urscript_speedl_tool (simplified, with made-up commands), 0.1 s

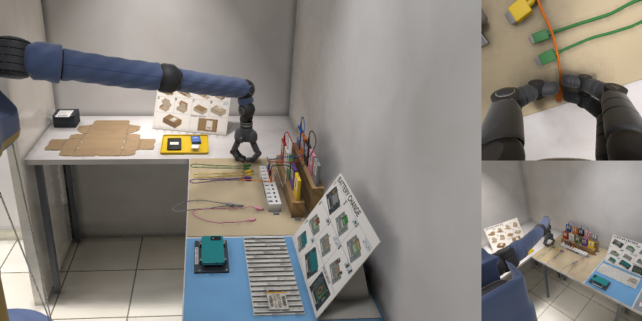R 48 1010 2203, 1 100 1, -93 0 36, 3, tips 0 -15 158, 15 8 160, -15 12 160. Base. Camera 1012, 1 42 91, 100 -3 0

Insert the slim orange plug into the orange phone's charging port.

speedl(in_tool([0.000, 0.000, 0.000, 0.00, 0.00, 0.00]), a=5)
rq_move(255)
set_thumb([0.000, 0.028, -0.012])
set_index([0.000, -0.014, 0.000])
set_middle([0.000, -0.019, -0.012])
set_base([0.000, 0.000, 0.00])
